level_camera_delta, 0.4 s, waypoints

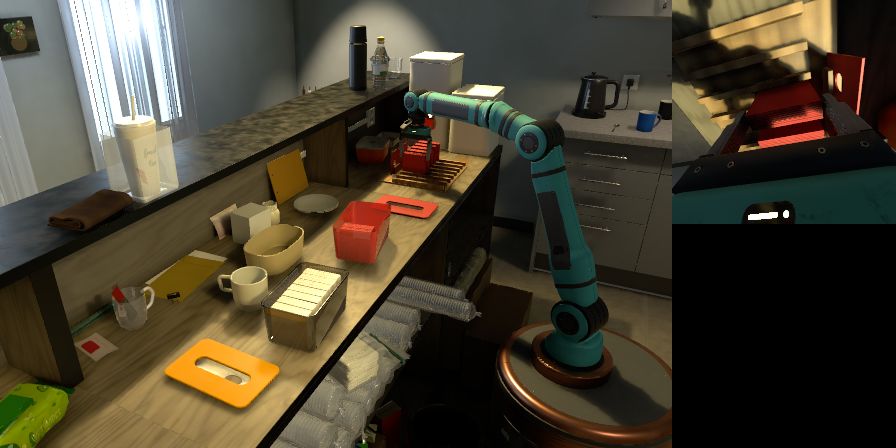R 311 679 2078, 0 100 0, -88 0 47, 102. Base. Camera 774, -1 43 90, 100 2 0

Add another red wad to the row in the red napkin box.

R500501500500500500483 B500500500
